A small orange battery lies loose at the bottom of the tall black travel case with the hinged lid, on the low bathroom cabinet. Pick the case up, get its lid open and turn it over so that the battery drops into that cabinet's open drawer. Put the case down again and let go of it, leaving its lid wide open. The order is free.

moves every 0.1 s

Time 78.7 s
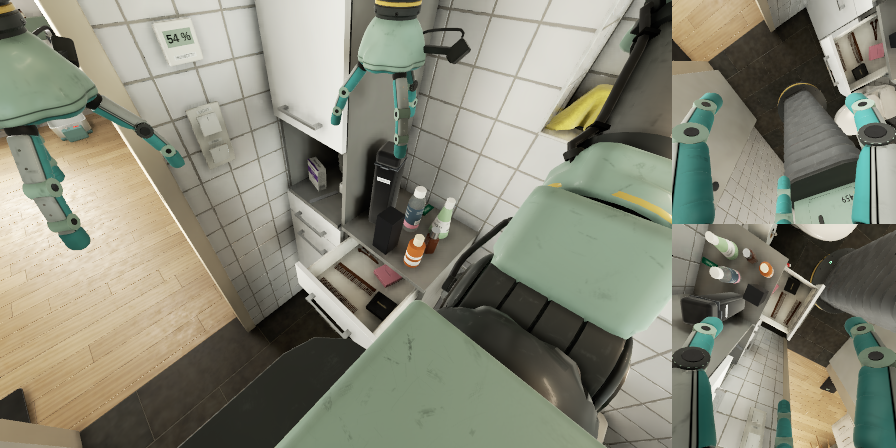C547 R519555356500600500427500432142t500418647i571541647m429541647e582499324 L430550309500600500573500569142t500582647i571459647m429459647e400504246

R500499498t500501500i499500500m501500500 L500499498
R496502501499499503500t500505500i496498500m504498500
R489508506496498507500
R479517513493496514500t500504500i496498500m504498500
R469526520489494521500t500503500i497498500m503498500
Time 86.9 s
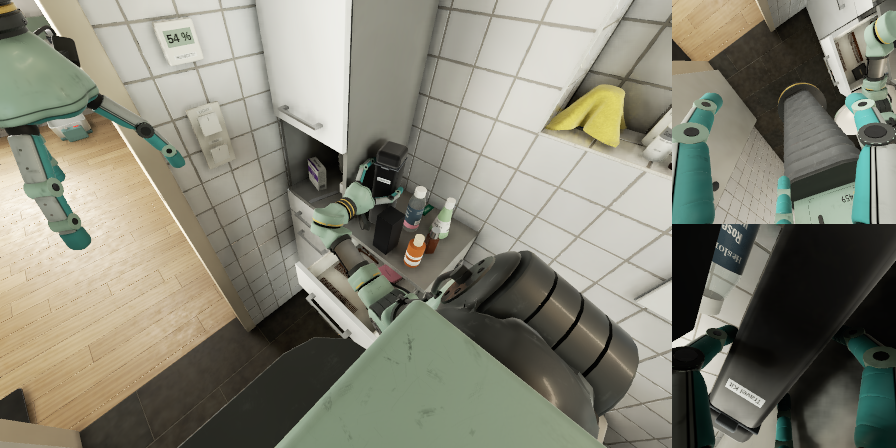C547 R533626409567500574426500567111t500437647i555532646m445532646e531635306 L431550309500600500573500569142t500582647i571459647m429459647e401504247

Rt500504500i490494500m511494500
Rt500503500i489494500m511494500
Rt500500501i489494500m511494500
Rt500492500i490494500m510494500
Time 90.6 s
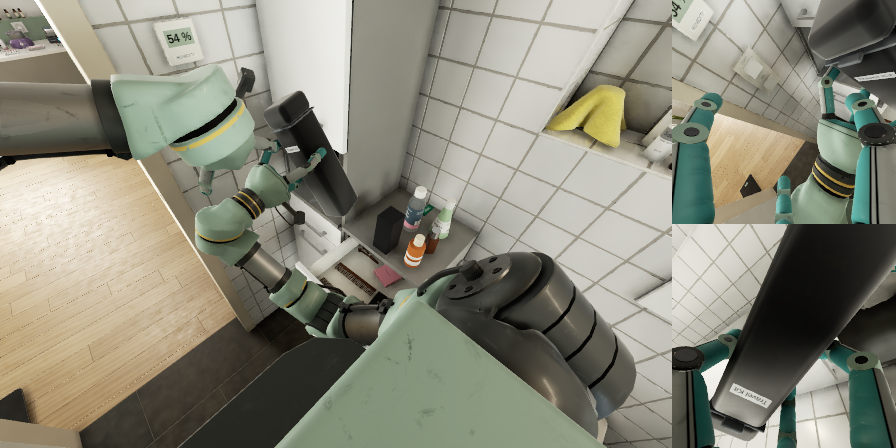C547 R481581374559484579433544559071t500444646i528524645m471524645e499629301 L451565353472559575596514525142t500582647i571459647m429459647e414516265

L502500501
R500497497500500499500
L500499499500500500500
hold
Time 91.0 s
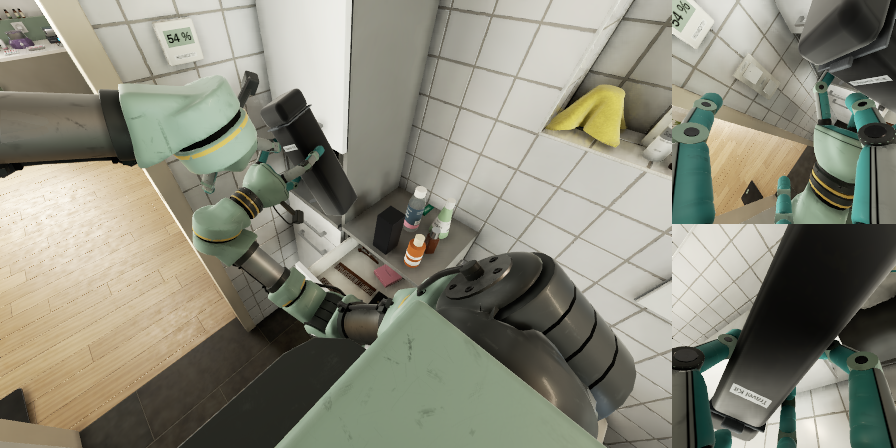C547 R480580374559484579433545559071t500444646i528524645m471524645e498629301 L451565354472557577596515524142t500582647i571459647m429459647e414517265

hold
R500498499i481478491m520474489 L503497506
L505496513
L506495515
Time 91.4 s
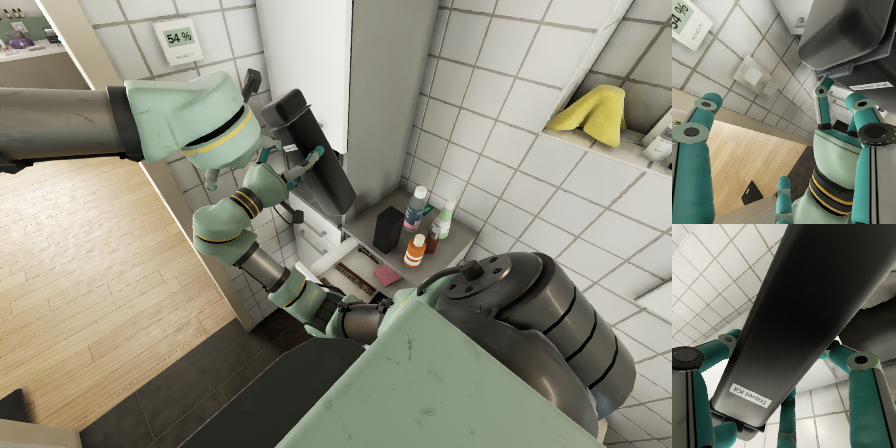C547 R480580374559483579433545559071t500444646i528523645m471524646e499629301 L452565357472558577596515524142t500582647i571459647m429459647e415517266

L505494513
L501491508
L496486504
Ri482478491m519474489 L491480503
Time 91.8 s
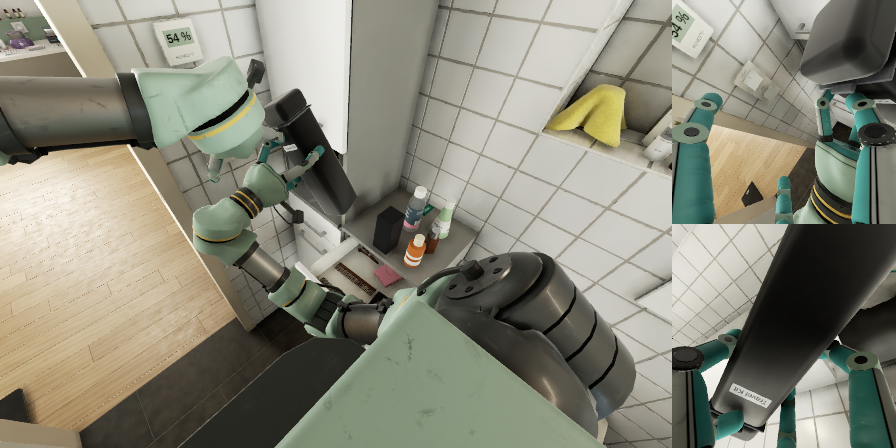C547 R480580374559484579433545559071t500444646i528523645m471524646e498629301 L452562360472558577596515524142t500582647i571459647m429459647e418517267

L488474504
R499498496 L489469510
R498498495 L492466517
R496498492 L495465522
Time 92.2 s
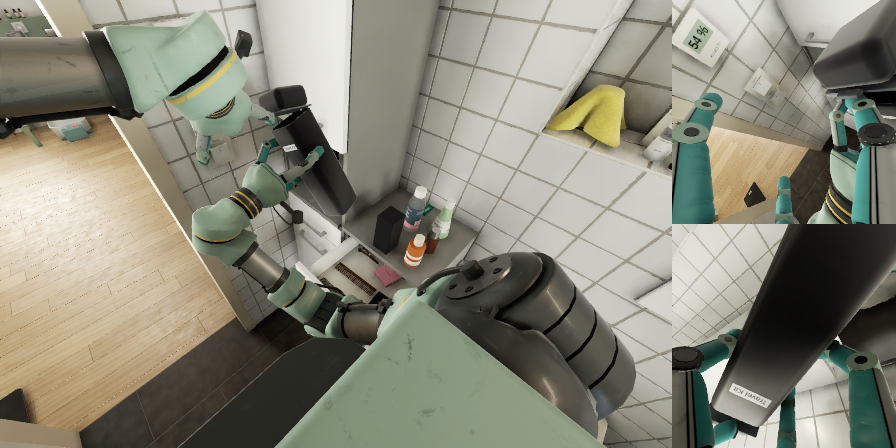C547 R480580373559484579433545559072t500444646i528523645m471524646e498629301 L449554363472558577596515524142t500582647i571459647m429459647e418514266

R494498489i483478491 L498465523
R492498486 L499467523
R490498483 L502471522
R489498482 L505478521
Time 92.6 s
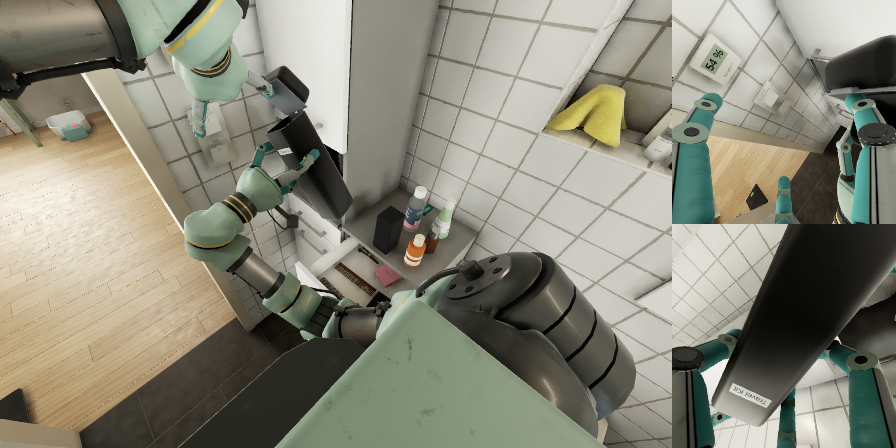C547 R478580370559484579433545559072t500444646i528523645m471524646e496629298 L449545371472558577596515524142t500582647i571459647m429459647e423513268

R490498483e493499494 L507485518
R493498487 L507491513
Ri484477491 L505494504
L500489487
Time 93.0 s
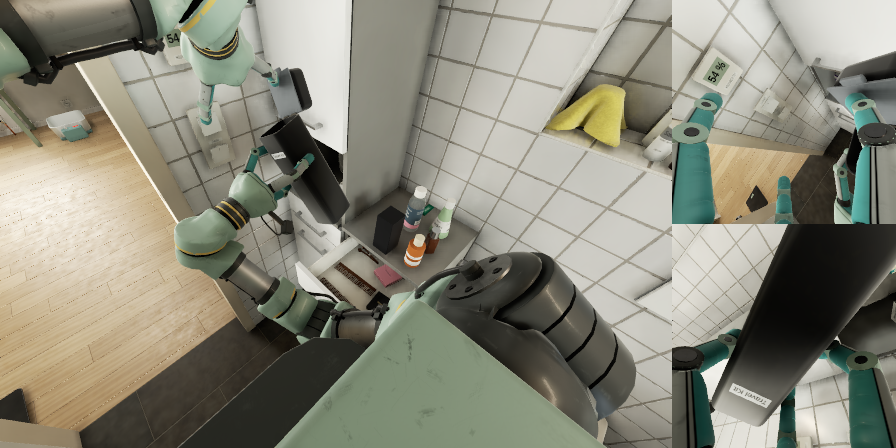C547 R476580366559484579433545559072t500443646i528523645m471524646e495629297 L451542375472558577596515524142t500582647i571459647m429459647e429513270

L496484472
L495483470
hold
hold
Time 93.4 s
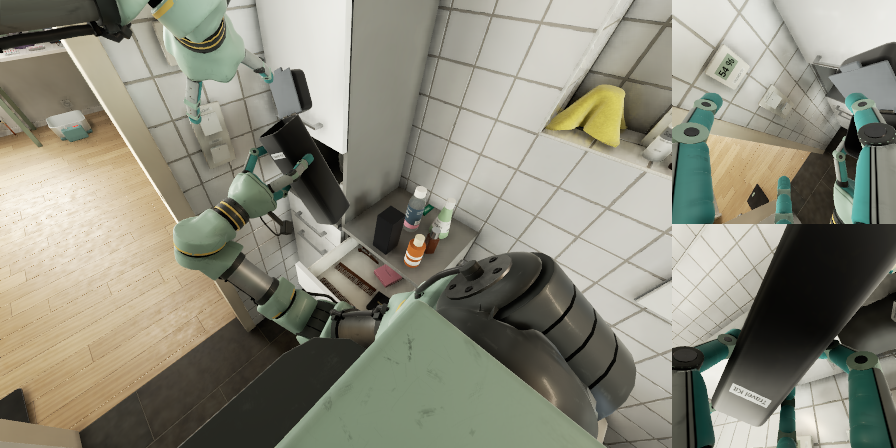C547 R475580366559483579433545559072t500443646i528523645m471524646e495629297 L450538368472557577596514524142t500582647i571459647m429459647e425509266

hold
hold
hold
Ri485478492m519473489
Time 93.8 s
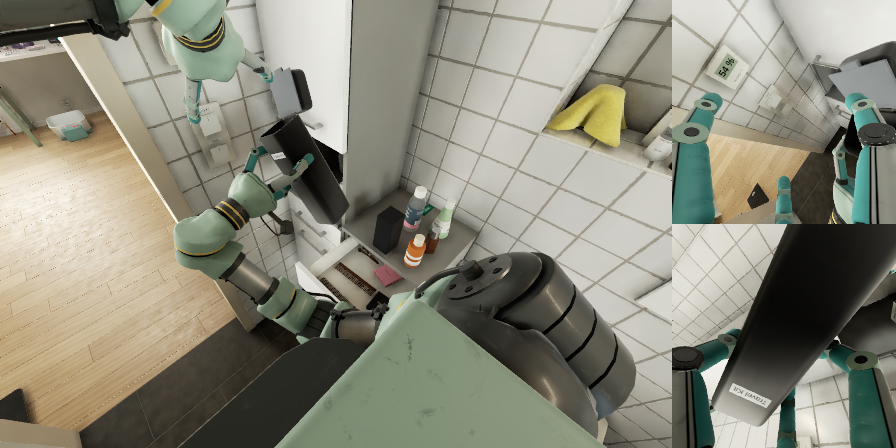C547 R475580366559484579433545559072t500443646i528523645m471524646e495629296 L450538368472558577596515524142t500582647i571459647m429459647e424508265

L499498497
R499498497 L499497496
R499498497 L499496495
R499498497
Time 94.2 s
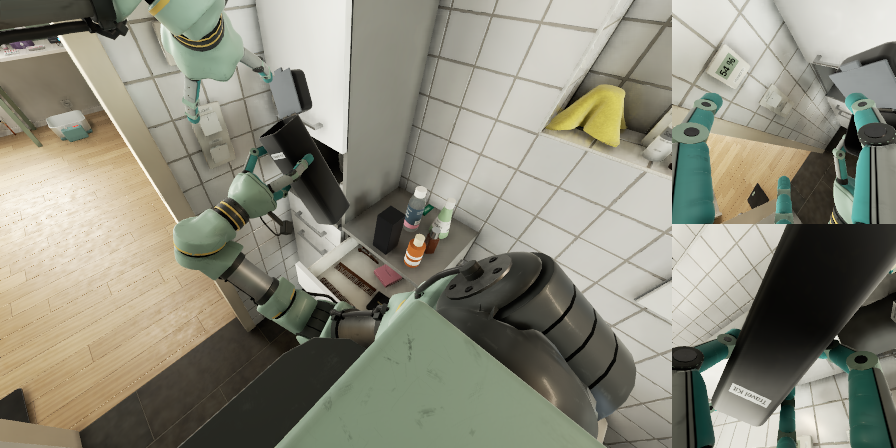C547 R475580366559484579433545559072t500443646i529523645m471523646e495629297 L449538368472557577596515524142t500582647i571459647m429459647e424508266

L499497496
hold
hold
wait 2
Ri486478492m518473489e501499505
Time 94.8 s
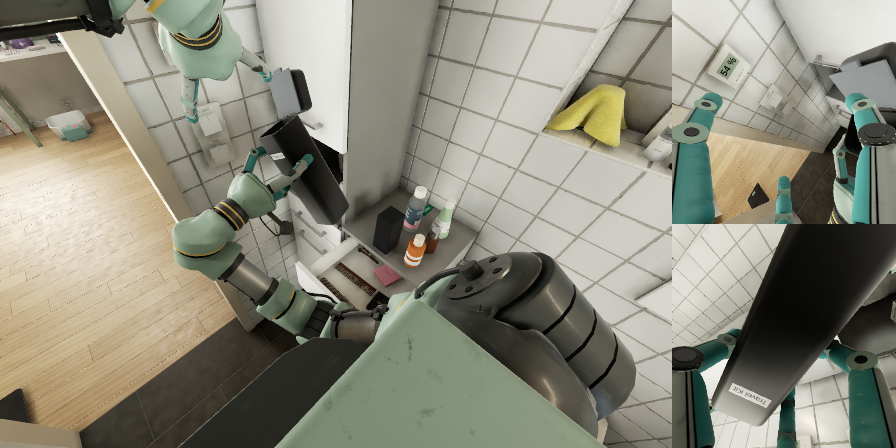C547 R475580366559484579433545559072t500443646i529523645m471523646e495629296 L449538367472557577596515524142t500582647i571459647m429459647e424508265

Re504498510
Re506497515
R500499498502499500500 L495499493
R498502498504497501500 L488499485
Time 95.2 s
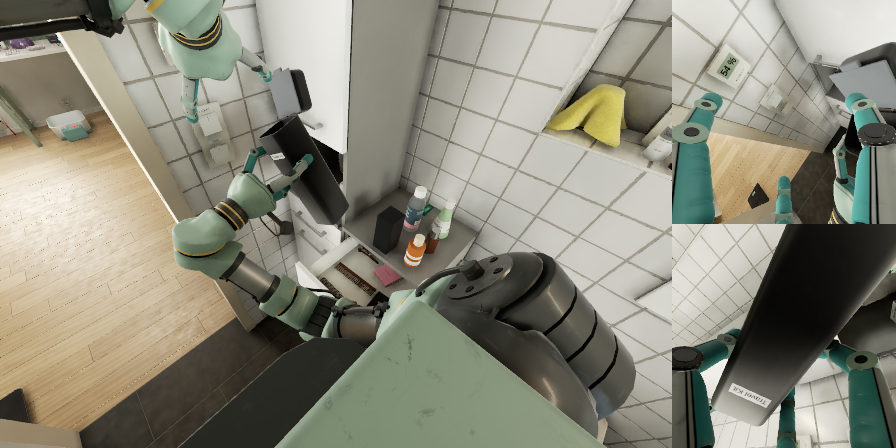C547 R475580366558483579433545559072t500443646i529523645m471523646e496628299 L449538367472558577596515524142t500582647i571459647m429459647e424508265

R496508498508495502500 L476499473e467500483
R493514498513492503500 L463499460
R490521498519489505500e525511500 L453499451
R487529498525485507500e530513499 L448499446
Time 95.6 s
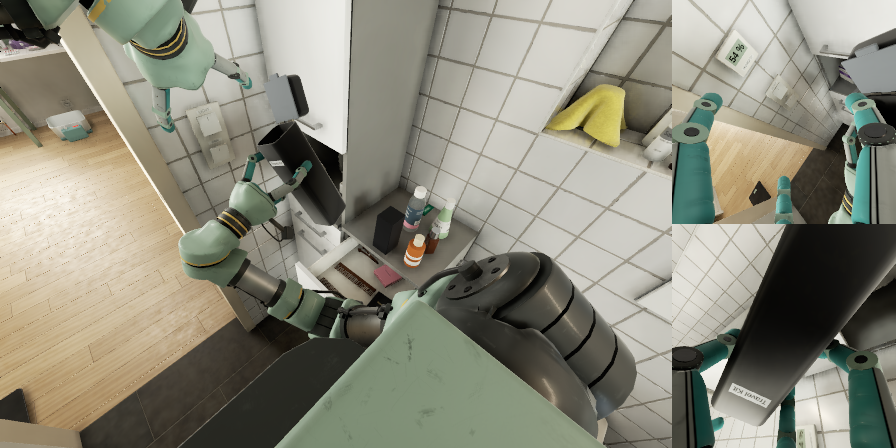C547 R473584366554476581428537559072t500443646i529523645m471523646e501631299 L440538358472557577596515524142t500582647i571459647m429459647e412507258

R486536497529482510500i487478492e530513497 L447500445
R486541496530480512500e527512495 L448500444
R487544495530478515500e521510493 L448500444
R488545494528477517500 L447500444
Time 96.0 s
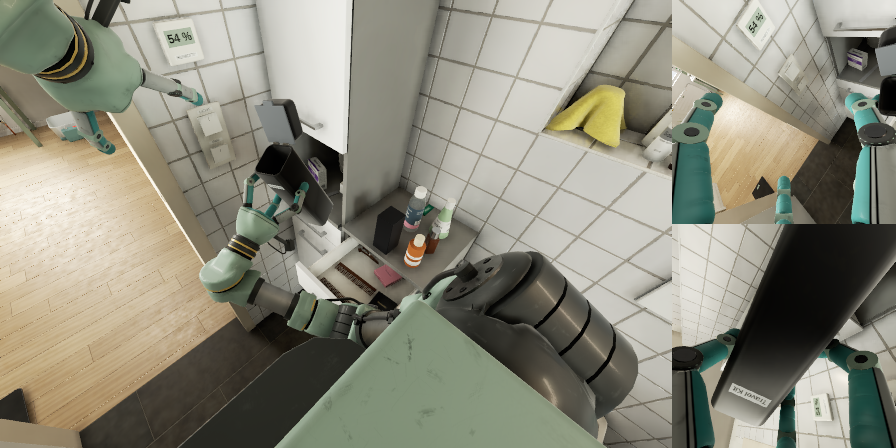C547 R469595365543458580415511551072t500443646i529522645m471523646e510635298 L425538343472557577596515524142t500582647i571459647m429459647e396506243

R491545494527477519500 L447500444
R494544495525476521500 L447500444
R499543496523476523500 L452500449
R503542497521476525500i487479493m517472489 L460500457
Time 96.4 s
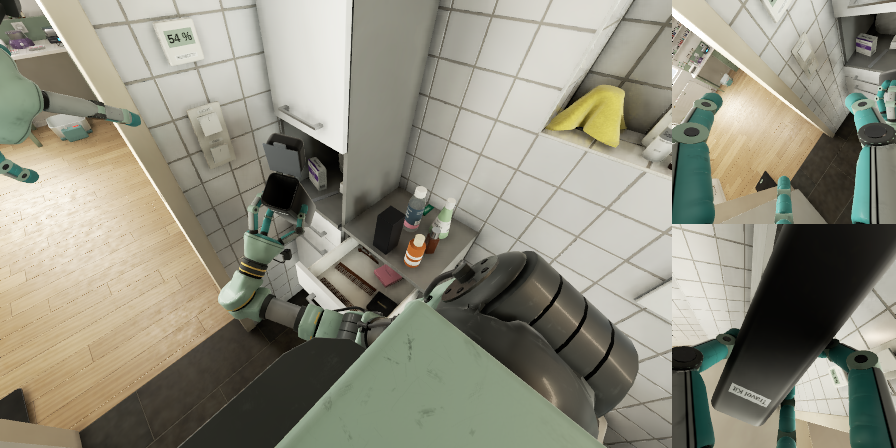C547 R466608364534444576406482529072t500442646i529522645m471523646e512637295 L409539327472557577596514524142t500582647i571459647m429459647e383509225

R508540498519476527500 L472500469
R512538499516476528500
R516536500514477530500 L494499492
R519535501511478532500
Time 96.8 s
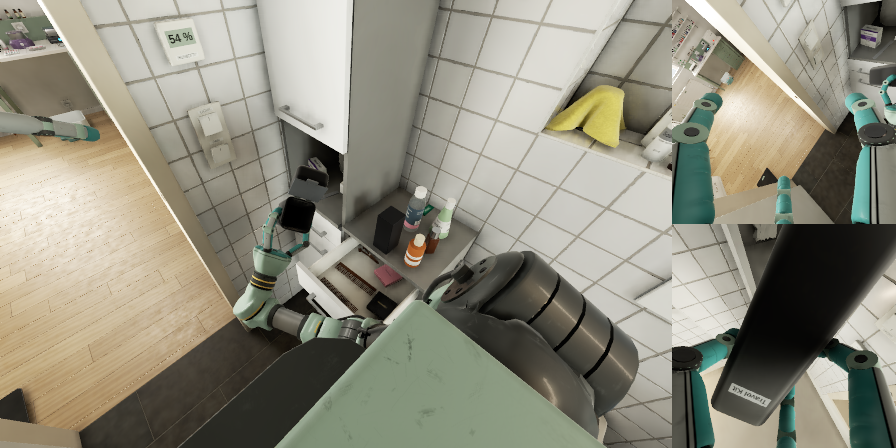C547 R469620364532440573412453501072t500442646i529522645m471523646e512637291 L402539319472557577596514524142t500582647i571459647m429459647e379511216

R521533502508479534500
R522532503506480535500
R522531504503482536500
R522530504500484537500
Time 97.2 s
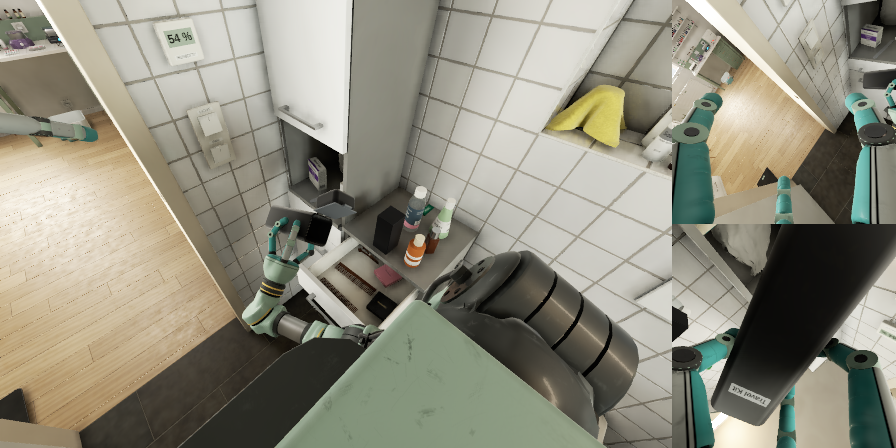C547 R475631365536447576435427480072t500442645i530521645m471523646e512638287 L401539319472557577596514524142t500582647i571459647m429459647e379511216

R521529504498486537500e507504491
R519528503495487538500e511504494
R516527501494489537500e514504498
R513524499493491535500e514503501
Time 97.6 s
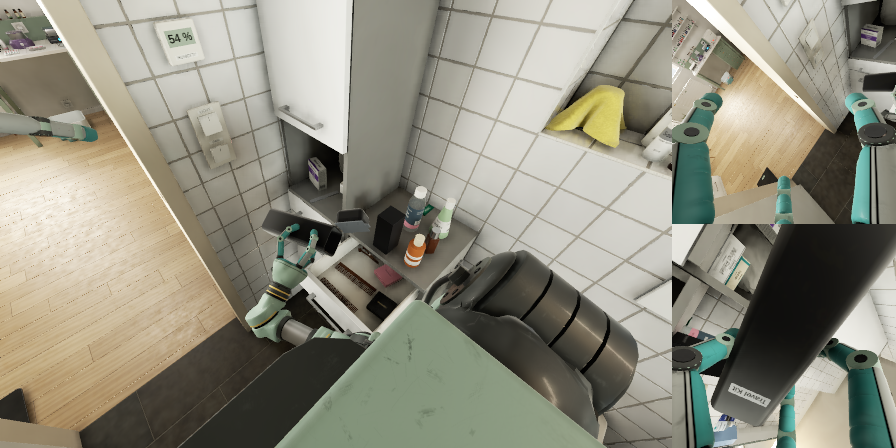C547 R480640366542465584470408476072t500442645i530521645m471522646e515640284 L401539319472557577596514524142t500582647i571459647m429459647e379511216

R510520497492494532500e513503502
R507516496493495528500e512502502
R505511496493496524500e509502501
R503508495494497521500e506502498
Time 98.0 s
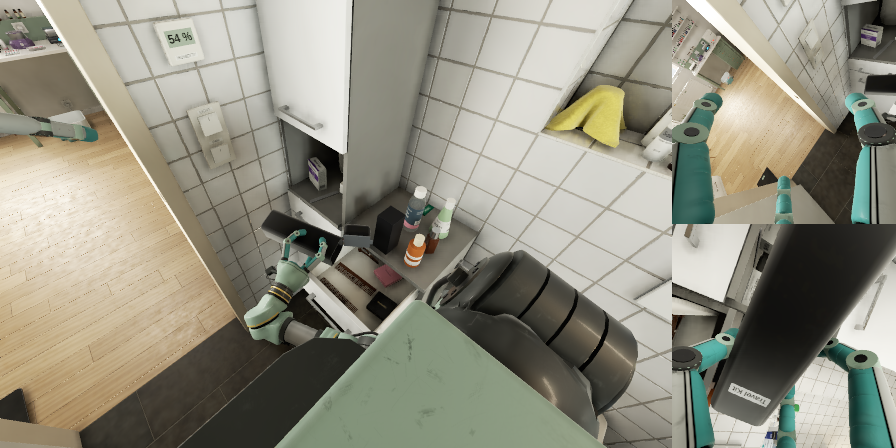C547 R483647366545485588501402483072t500442645i530521645m471522646e519641285 L401539319472557577596514524142t500582647i571459647m429459647e379511216

R502505495495498519500e505502498
R501503495496498517500e503501498
R500501496497498515500
R500500497498498514500
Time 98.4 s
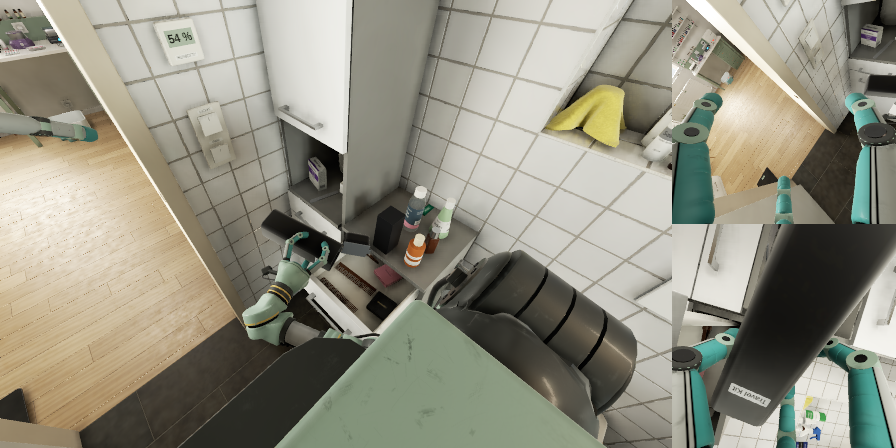C547 R483649365544498590520403488072t500442645i530521646m471522646e521641283 L401539319472557577596514524142t500582647i571459647m429459647e379511216

R501499498498499514500
R502499498498499514500
R503498499498500514500
R504497499498500515500
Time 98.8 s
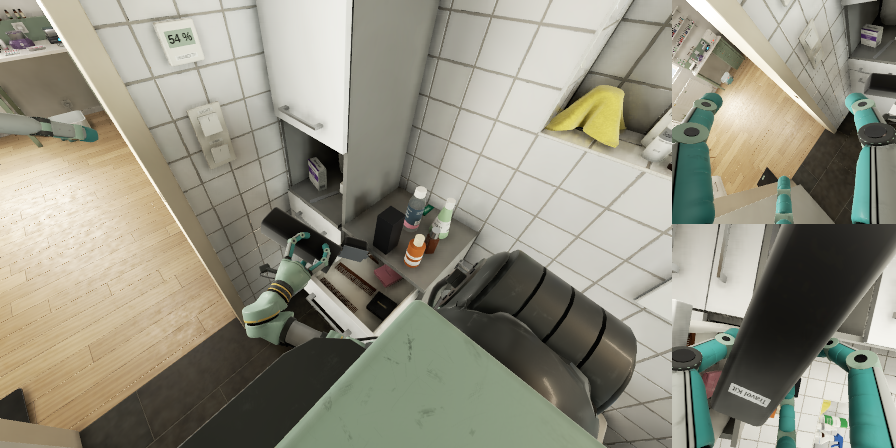C547 R483650364543506590533406491072t500442645i530521646m471522646e522642282 L401539319472557577596514524142t500582647i571459647m429459647e379511216

R505497501498501516500
R507496502498501518500
R509494503499502520500
R511493503500503523500
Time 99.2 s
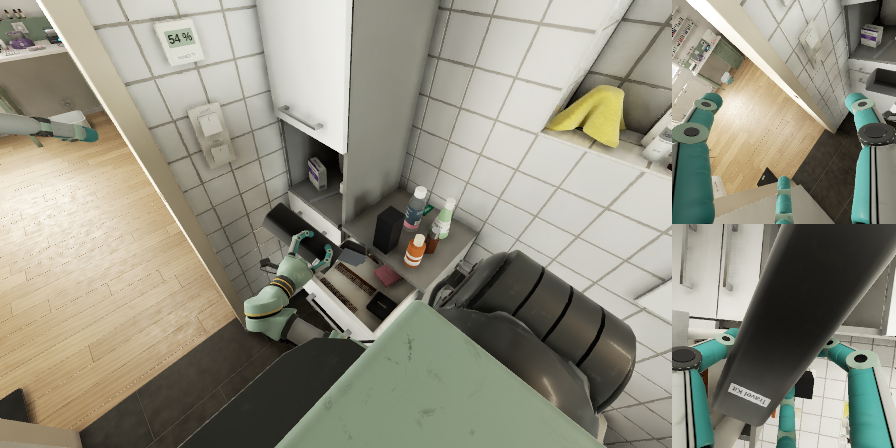C547 R485649365542516590549413493072t500442645i530521646m471522646e523642280 L401539319472557577596514524142t500582647i571459647m429459647e379511216

R513492504501504524500e504501497
R514491504501504525500
R514491504501504523500
R513492504501504520500
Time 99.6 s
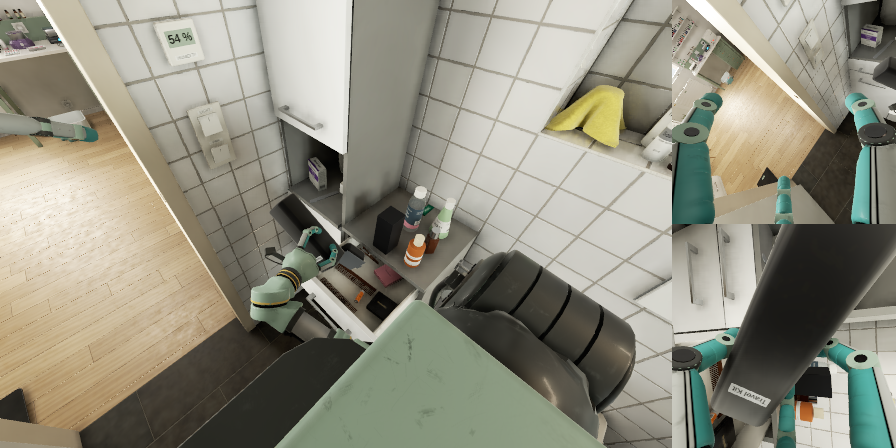C547 R488648366540526588568428490072t500442645i530521646m471522646e525643278 L401539319472557577596514524142t500582647i571459647m429459647e379511216

R510495503501503515500
R506496501
hold
hold
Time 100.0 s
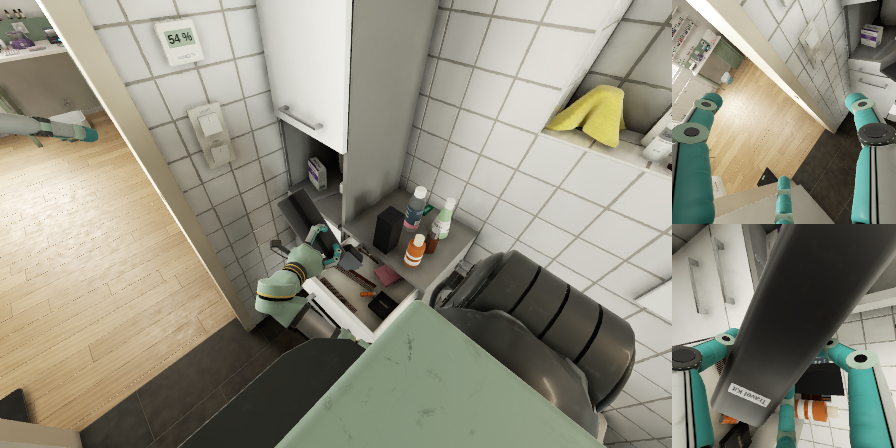C547 R490647367539530587577437488072t500442645i530521646m471522646e525643277 L401539319472557577596514524142t500582647i571459647m429459647e379511216

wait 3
R501498500
R502499501 L503499500
L503499501
Ri487479492m516473488
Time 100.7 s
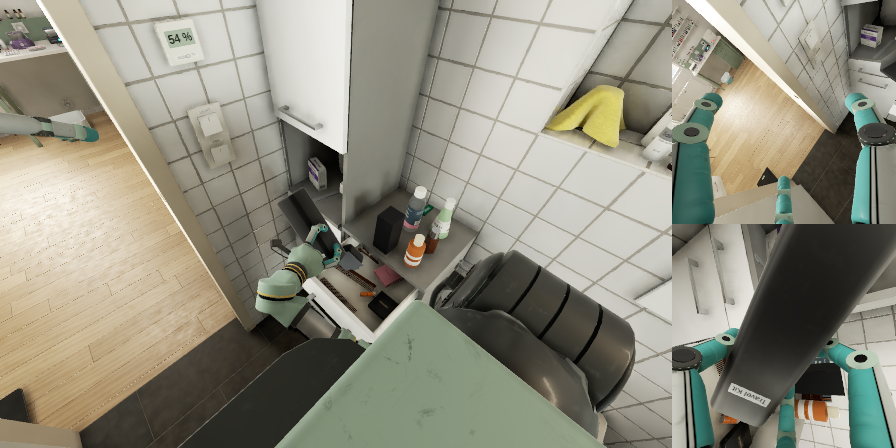C547 R491647367539530587577437488072t500442645i530521646m471522646e525643277 L402539319472557577596514524142t500582647i571459647m429459647e379511216

hold
hold
hold
R496496498499497497500
R490493497497494492500
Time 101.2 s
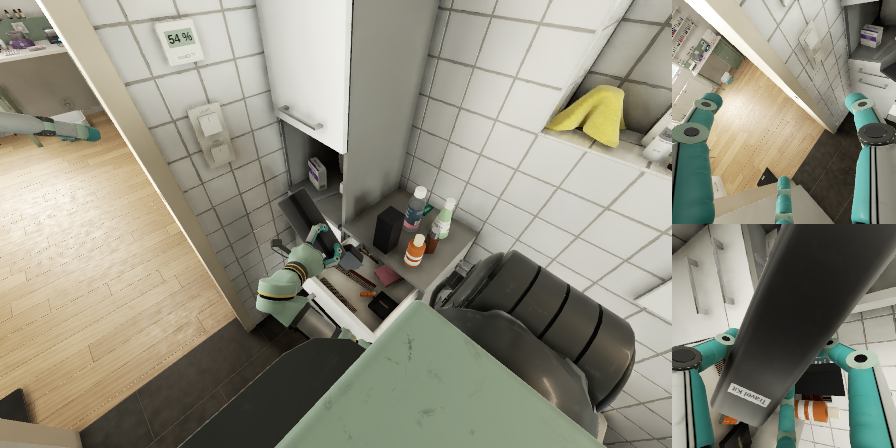C547 R491647367539530587576437488072t500442645i530521645m471522645e525643277 L402539320472557577596514524142t500582647i571459647m429459647e379511217

R482489496494489485500
R477485496492487479500e495498515
R477483497490486474500
R479482498489487471500
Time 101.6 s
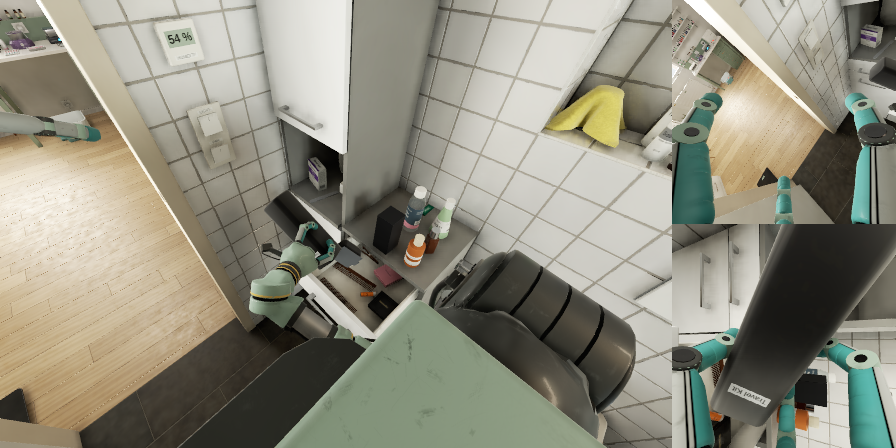C547 R485644366534530589564424501072t500442645i530521645m471522645e525642280 L402539320472557577596514524142t500582647i571459647m429459647e379511217

R484481500489489469500
R487480502489490468500
R490480505489492467500e487493523
R492481507489493467500
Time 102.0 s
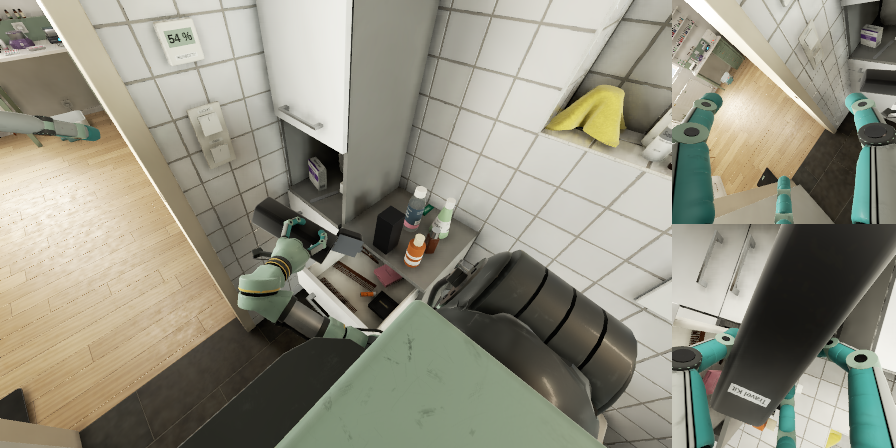C547 R480638367533530589536408517072t500442645i530521645m471522645e521641285 L402539320472557577596514524142t500582647i571459647m429459647e379511217

R493482508489494467500
R495483509488495467500
R496483509488495467500
R498483509488496467500
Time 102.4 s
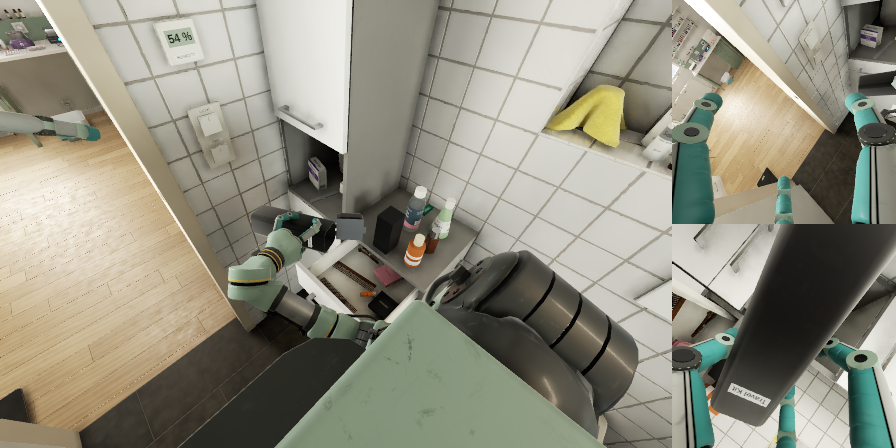C547 R478633369538528588501404530072t500441645i530521645m472522645e517639292 L402539320472557577596514524142t500582647i571459647m429459647e379511217

R501484509488497467500e489490523
R505484509488499467500
R510485509488500467500
R515485508488501467500
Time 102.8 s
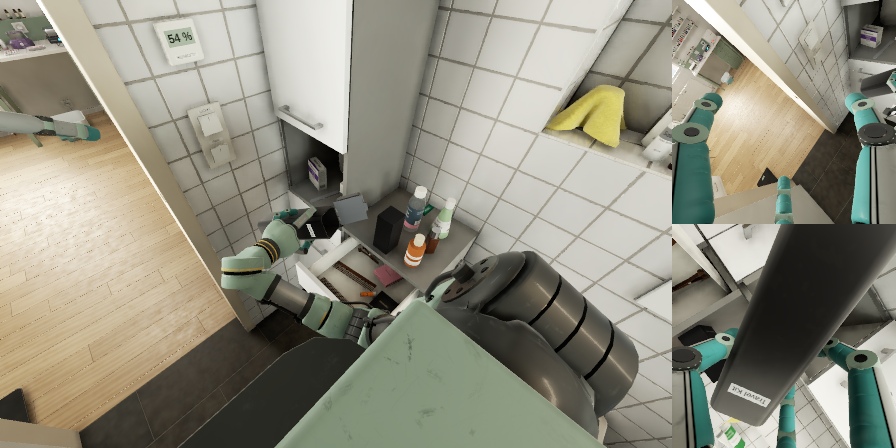C547 R479629372545524586469414541072t500441645i530521645m472522645e515636298 L402539320472557577596514524142t500582647i571459647m429459647e379511217

R519485507488501468500
R522485506488502468500
R524485506487503468500
R525485506487503467500e508493519
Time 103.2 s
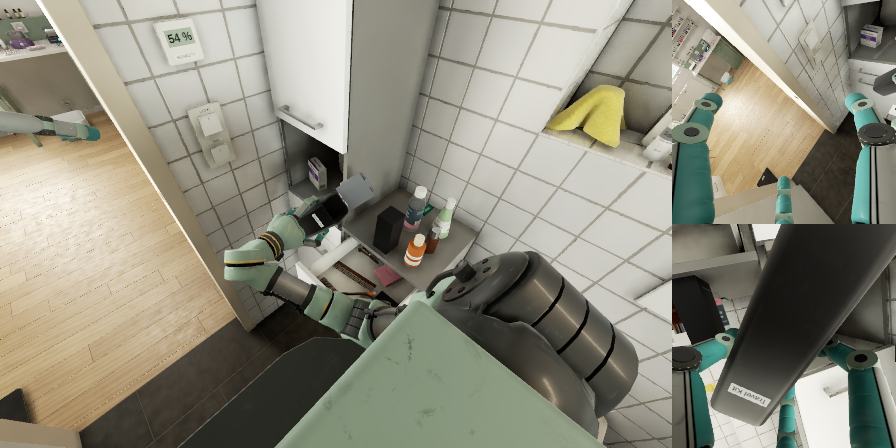C547 R485625374554518582444435551072t500441645i530521645m472522645e516635302 L402539320472557577596514524142t500582647i571459647m429459647e379511216

R526485506486504467500e509494518
R526485506486504467500e510495514
R527484505486505468500e509497511
R528484506486505469500e511498509
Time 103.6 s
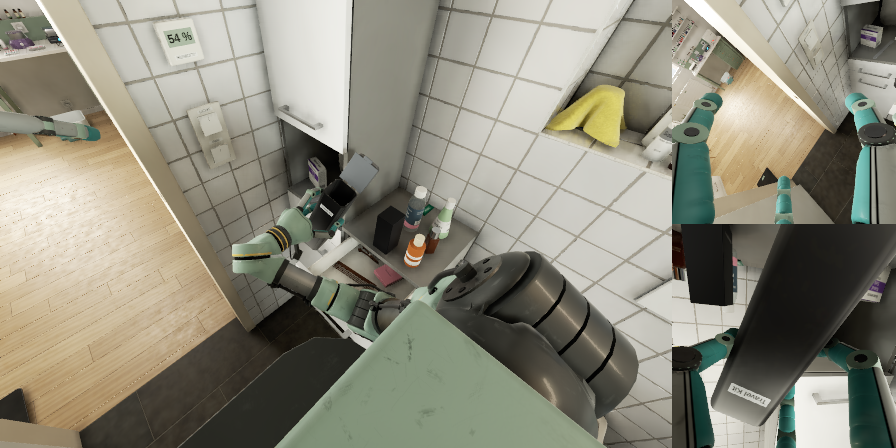C547 R492621376562510578429465561072t500442645i530521645m472522645e519634306 L402539320472557577596515524142t500582647i571459647m429459647e379511216

R534486512487505471500e519497513
R542490520488505474500e529494519
R550496532492504481500
R555503542
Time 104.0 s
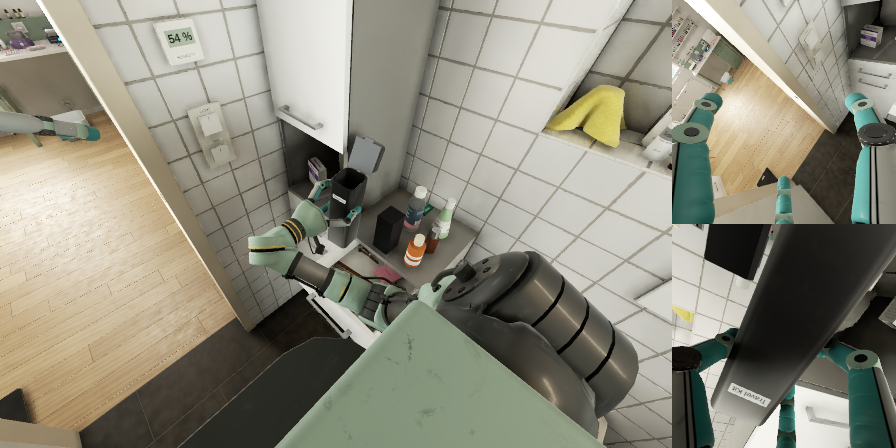C547 R503618381567502574426494567072t500442645i530521645m472522645e527633311 L402539320472557577596514524142t500582647i571459647m429459647e379511216

R555507546498501495500 L502499499
R552508546
R546508541e538483524
R540508536
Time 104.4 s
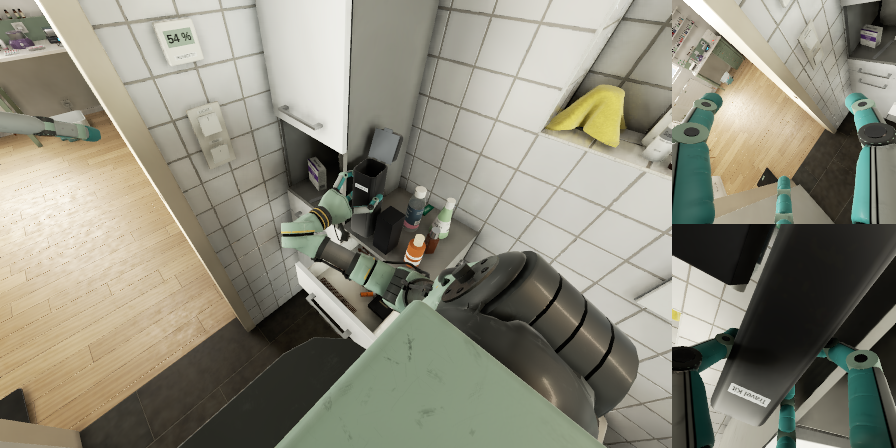C547 R519620395568500573427499568072t500442645i530521645m472522645e540629317 L402539320472558577596515524142t500582647i571459647m429459647e379511216

R533508529
R525509522
R516510513i486478491m515473489
R508510506
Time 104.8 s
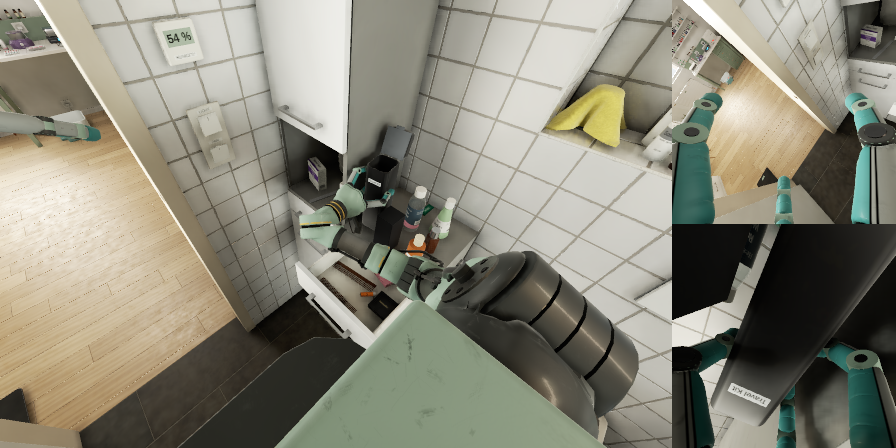C547 R527624403568500573427498568072t500442645i530521645m472522645e547625321 L402539320472558577596515524142t500582647i571459647m429459647e379511216

R503508501
R501506499
hold
hold
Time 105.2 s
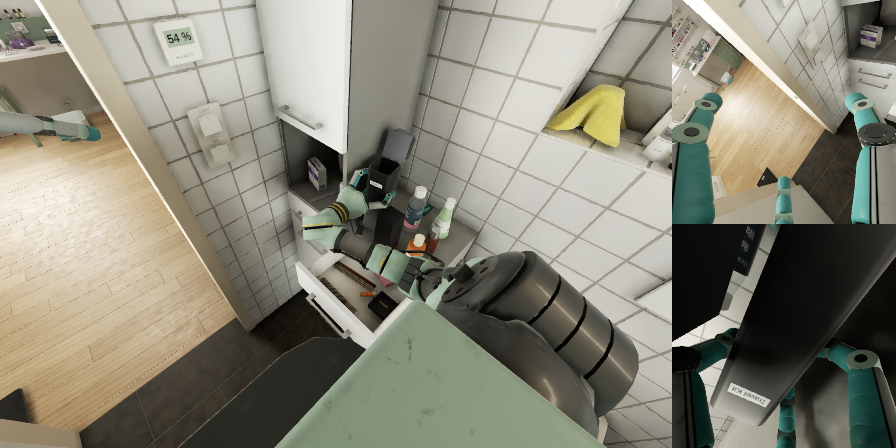C547 R528626404568500573427498568072t500441645i529521645m471522645e547625321 L402539320472557577596515524142t500582647i571459647m429459647e379511216

hold
hold
hold
R500498499
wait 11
Rt500527499i488483494m514480492
Rt500510500i496494498m506493498
Rt500499500i501500500m499500500
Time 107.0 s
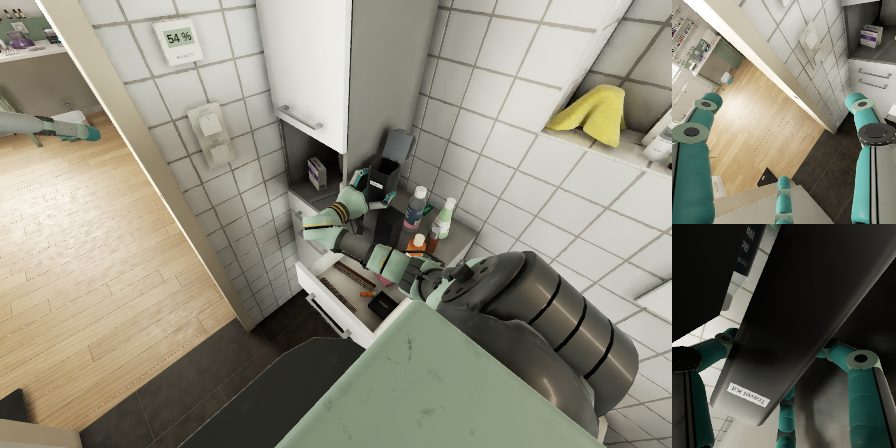C547 R528626404568500573427499568072t500441645i529521645m471522645e547625321 L402539320472557577596515524142t500582647i571459647m429459647e379511216

Rt500498500i502501500m498501500
Rt500497500i503501500m497501500
Rt500497500i504501500m496501500
Rt500490501i520508501m481508501
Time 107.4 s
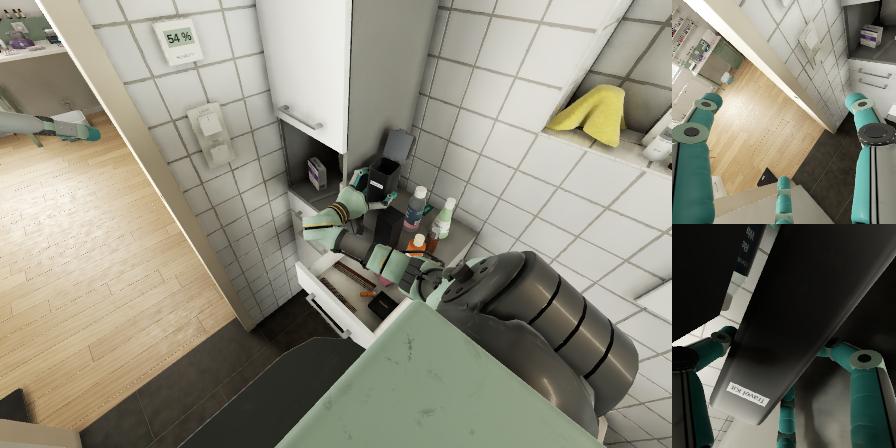C547 R528626404568500573427499568081t500436645i533523645m467524646e547625321 L402539320472558577596515524142t500582647i571459647m429459647e379511216

Rt500483500i527512501m473511501
Rt500488501
Rt500497500m486505499
Rt500506501i505502500
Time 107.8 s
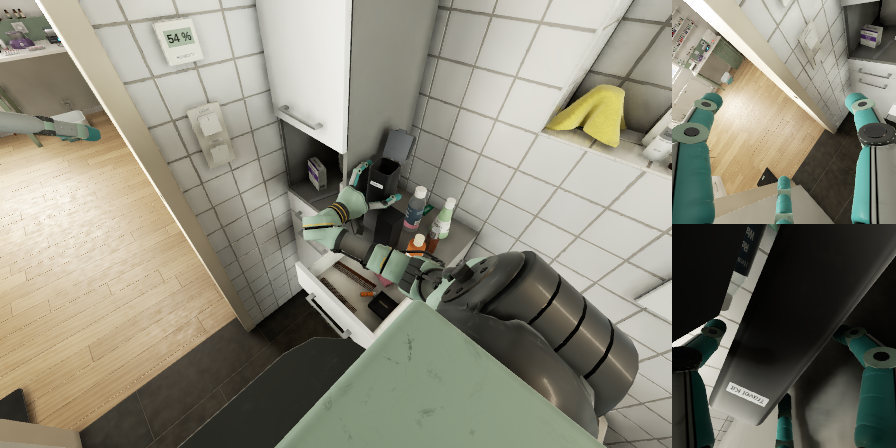C547 R528626404568500573427499568125t500423646i558534647m442534647e547625321 L402539320472558577596515524142t500582647i571459647m429459647e379511216

Rt500507501i502500500
Rt500507500m499500500
R500499498
R498500497
R495501493
R491500488
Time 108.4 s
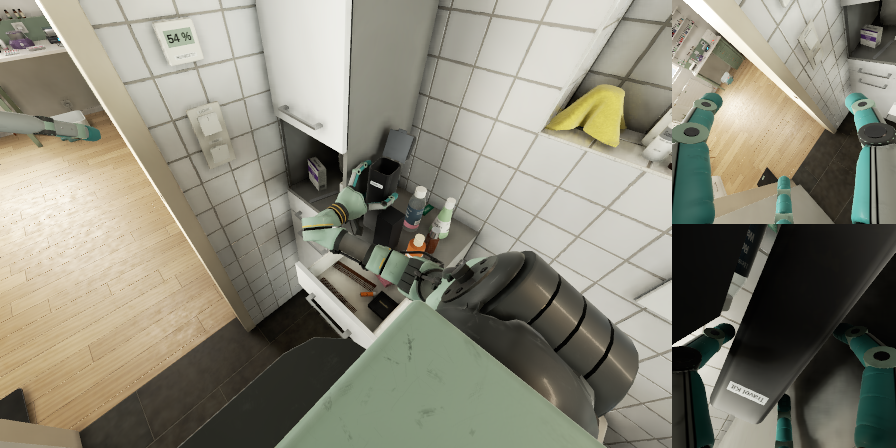C547 R528626403568500573427499568121t500432646i559534647m441535646e547625321 L402539320472558577596515524142t500582647i571459647m429459647e379511216

R484499480
R476499471
R467499461
R461498454
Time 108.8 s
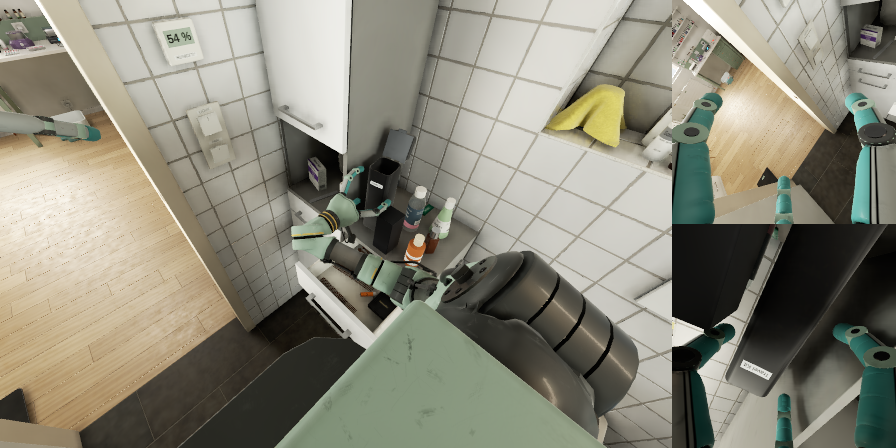C547 R521627395568500573427499568121t500432646i559534647m441535646e543629317 L402539320472558577596515524142t500582647i571459647m429459647e379511216

R459498451e467516475
R461498453
R467498460
R475498469
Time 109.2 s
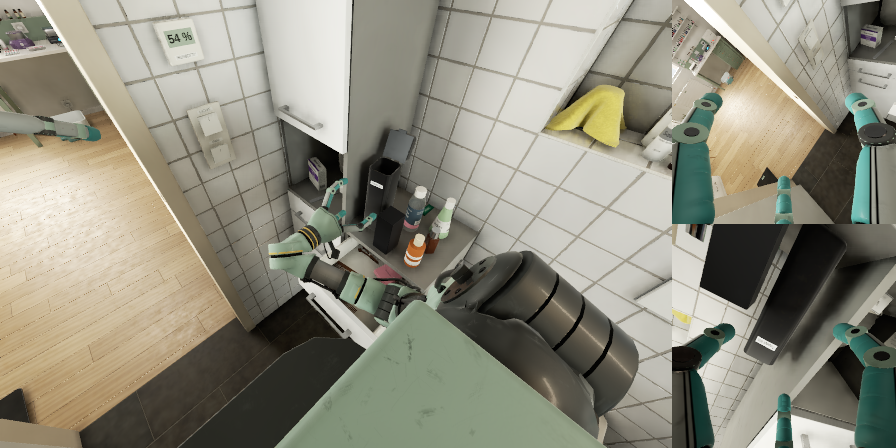C547 R509627382568500574426499568121t500432646i559534647m441535646e534634309 L402539320472557577596515524142t500582647i571459647m429459647e379511217

R484498480
hold
hold
hold
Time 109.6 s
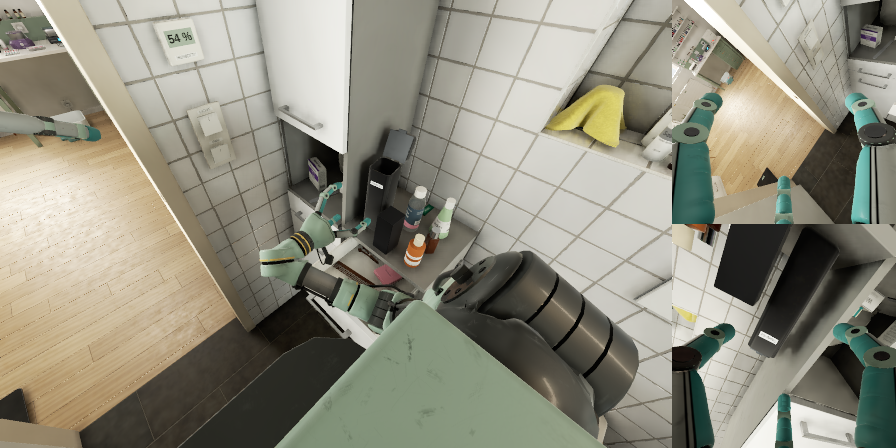C547 R506626378568500573427499568121t500432646i559534647m441535646e530635306 L402539320472557577596515524142t500582647i571459647m429459647e379511217

hold
hold
hold
hold
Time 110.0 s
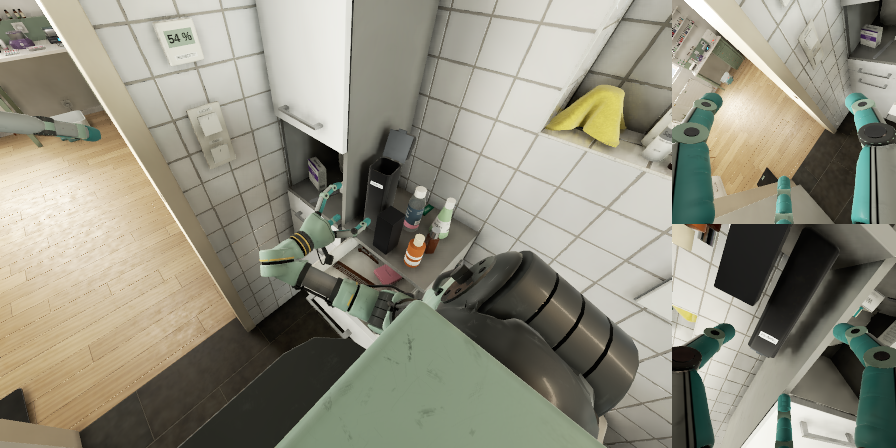C547 R506626378568500573427499568121t500432646i559534647m441535646e530635306 L402539320472557577596515524142t500582647i571459647m429459647e379511217

hold
hold
hold
hold
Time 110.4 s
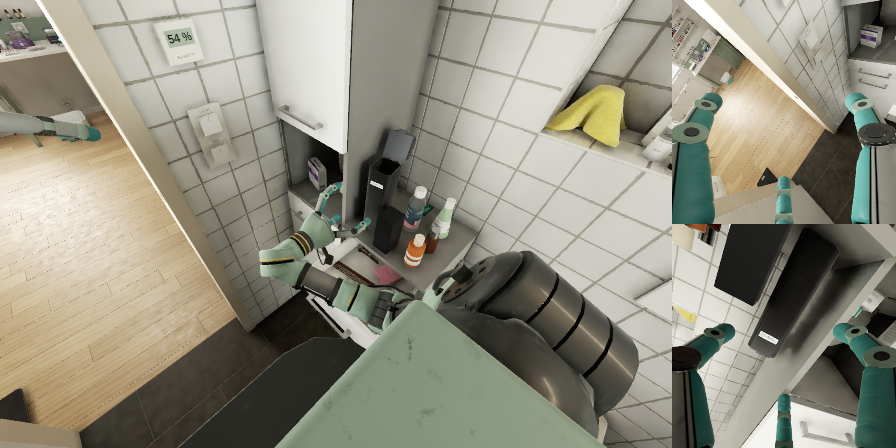C547 R506626378568500573427499568121t500432646i559534647m441535646e530635306 L402539320472557577596515524142t500582647i571459647m429459647e379511217

done
